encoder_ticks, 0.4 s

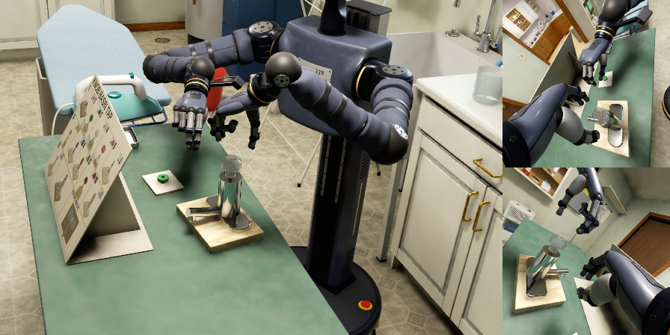R joints 72 37 -64 116 41 -56 43, 567 -2 162, 40 31 -87, 68 54 50, 22, tips 15 29 124, 24 65 125, 7 65 125, -10 40 66, -21 39 60. L joints 87 33 -51 78 99 -94 -27, 574 140 236, -1 -1 -100, -27 96 -1, 63, tips 15 -8 124, 24 -86 126, 6 -86 125, -10 -40 66, -21 -39 60. Torso joints 630. Camera 1540 1027 919, -66 -57 -50, -68 73 6
2873,2465,1320,3373,2520,1409,2541,22,15,29,124,24,65,125,7,65,125,-10,40,66,-21,39,60,3043,2428,1470,2931,3174,979,1744,63,15,-8,124,24,-86,126,6,-86,125,-10,-40,66,-21,-39,60,630

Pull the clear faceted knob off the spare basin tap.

2874,2466,1320,3373,2521,1409,2540,21,15,28,124,24,64,125,7,65,125,-10,40,65,-21,39,59,3056,2413,1455,2927,3175,983,1734,63,15,-8,124,24,-86,126,6,-86,125,-10,-41,66,-21,-39,60,629
